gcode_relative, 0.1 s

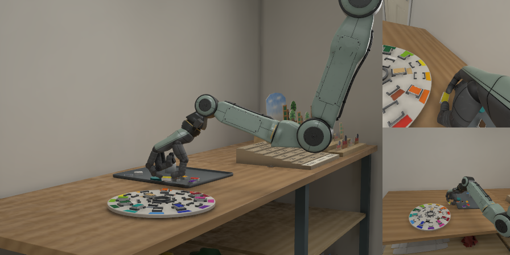R 603 227 39, -6 11 -99, 91 41 0, 12, tips 22 34 129, 24 77 131, 8 53 76, -13 51 67. Base. Camera -444 1566 364, 58 -81 -10, -82 -58 0

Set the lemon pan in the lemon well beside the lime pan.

G91 G1 X-0.1 Y23.5 Z0.1 A0.0 B-0.1 C-3.6 S0.0
